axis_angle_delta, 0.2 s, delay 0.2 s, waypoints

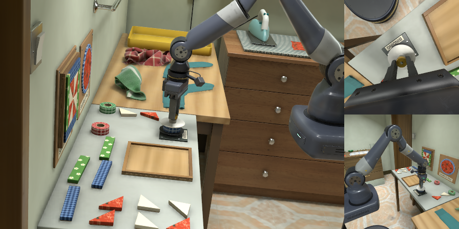R 570 -34 76, -1 0 -100, 36 93 0, 27. Base. Camera 728 1629 736, -9 -93 -37, -99 5 11

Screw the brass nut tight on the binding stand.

position: 0.0 0.0 0.0; rotation: -0.01 0.01 -1.00 49.7; gripper: 0.0
base: 0.0 0.0 0.0
